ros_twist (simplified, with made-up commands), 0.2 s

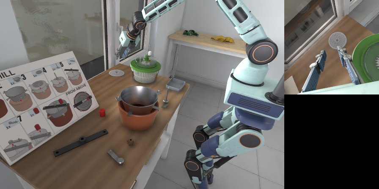R 738 53 171, 52 -20 -83, -48 -87 -8, 40. Base. Camera 176 896 547, 35 -76 -55, -88 -46 8

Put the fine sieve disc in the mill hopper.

twist: {linear: {x: 0.114, y: -0.088, z: -0.086}, angular: {x: -0.11, y: 0.14, z: -0.64}}
gripper: {position: 0.040}
cmd_vel: {linear: {x: 0.000, y: 0.000}, angular: {z: 0.00}}
